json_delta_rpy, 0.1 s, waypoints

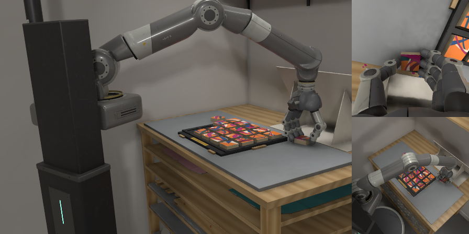R 562 -501 43, 0 3 -100, 24 97 3, 46, tips 0 -36 176, 30 32 178, 0 34 178, -30 33 178. Base. Camera -777 -997 482, 75 62 -24, 62 -78 -6

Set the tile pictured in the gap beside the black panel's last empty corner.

{"arm": {"position": {"x": -0.6, "y": 1.0, "z": 7.7}, "rotation": {"roll": 0.2, "pitch": 0.0, "yaw": -0.1}, "grip": 0.21, "thumb": {"thumb_x": 0.0, "thumb_y": 5.1, "thumb_z": -1.0}, "index": {"index_x": 0.0, "index_y": -2.4, "index_z": -0.3}, "middle": {"middle_x": 0.0, "middle_y": -4.7, "middle_z": -0.9}, "ring": {"ring_x": 0.0, "ring_y": -2.2, "ring_z": -0.3}}, "base": {"forward": 0.2, "left": 0.0, "turn_left": -0.1}}
